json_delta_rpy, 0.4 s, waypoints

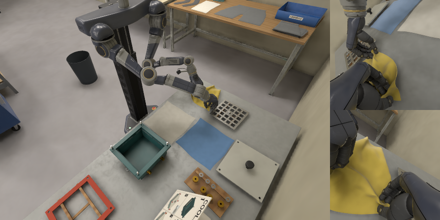R 620 116 16, 0 0 -100, 30 95 0, 9, tips 15 33 125, 21 57 126, 4 57 125, -13 55 122, -28 58 109. L 468 159 15, 0 -1 -100, -95 31 0, 10, tips 15 -32 124, 21 -56 125, 4 -56 125, -13 -54 122, -27 -58 109. Base. Camera 976 -631 916, -47 44 -76, 73 68 -5

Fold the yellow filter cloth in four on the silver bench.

{"right": {"position": {"x": -1.5, "y": -1.4, "z": -4.0}, "rotation": {"roll": 0.1, "pitch": 0.0, "yaw": 0.0}, "grip": 0.00, "thumb": {"thumb_x": 0.6, "thumb_y": 9.9, "thumb_z": 0.2}, "index": {"index_x": 0.1, "index_y": -9.5, "index_z": -0.6}, "middle": {"middle_x": 0.0, "middle_y": -7.9, "middle_z": 0.1}, "ring": {"ring_x": -0.1, "ring_y": -8.7, "ring_z": -0.9}, "little": {"little_x": 0.7, "little_y": -8.1, "little_z": 0.1}}, "left": {"position": {"x": -1.2, "y": 0.7, "z": -4.1}, "rotation": {"roll": 0.4, "pitch": 0.0, "yaw": 0.0}, "grip": 0.00, "thumb": {"thumb_x": 0.0, "thumb_y": -8.7, "thumb_z": 0.5}, "index": {"index_x": 0.0, "index_y": 7.6, "index_z": 0.2}, "middle": {"middle_x": 0.0, "middle_y": 8.0, "middle_z": 0.1}, "ring": {"ring_x": 0.0, "ring_y": 6.7, "ring_z": 0.2}, "little": {"little_x": -0.1, "little_y": 8.0, "little_z": 0.0}}, "base": {"forward": 0.3, "left": 0.0, "turn_left": 0.0}}
